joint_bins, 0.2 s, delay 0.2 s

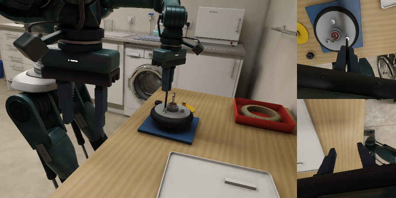R joints 52 97 -57 121 91 -85 115, 316 -431 193, -1 -1 -100, -100 0 1, 49. L joints 91 -3 -101 78 -86 79 -132, 426 -94 154, 0 -1 -100, -53 -84 1, 5. Torso joints 437. Base. Camera 477 -728 371, -15 91 -38, 98 19 6

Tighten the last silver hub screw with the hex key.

128 128 128 128 128 128 128 113 128 127 127 126 130 127 214 0 128 128 128 128
